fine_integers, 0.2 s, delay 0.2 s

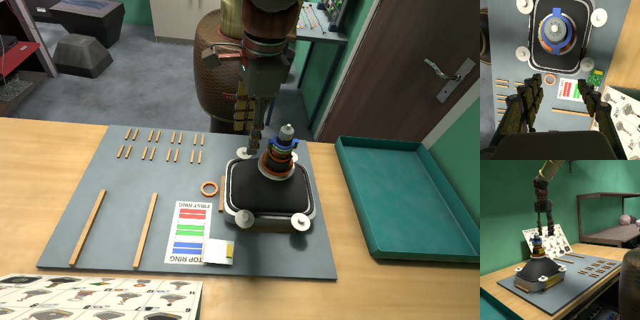R 650 98 1042, -1 0 -100, 95 32 -1, 62. Base. Camera 1040 96 1400, -66 -1 -75, -13 99 10
64977,9750,104193,-18209,-25440,77,6233,0,0,0

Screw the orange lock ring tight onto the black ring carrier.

64583,5385,95423,-17860,-25839,56,6233,-4,1,-1
